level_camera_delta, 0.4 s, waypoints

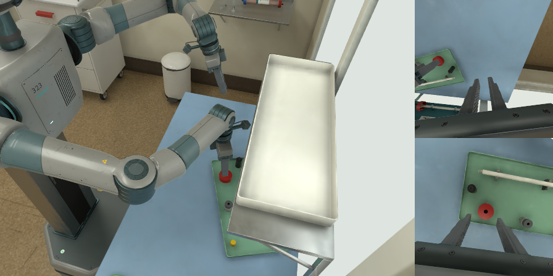R 79 920 673, 8 100 1, 15 0 -99, 66. L 80 758 930, 31 95 -8, 1 9 100, 22. Base. Camera 1845, 2 75 66, 100 -2 0

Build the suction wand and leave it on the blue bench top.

R515564497500500499500 L500500500 B500500500
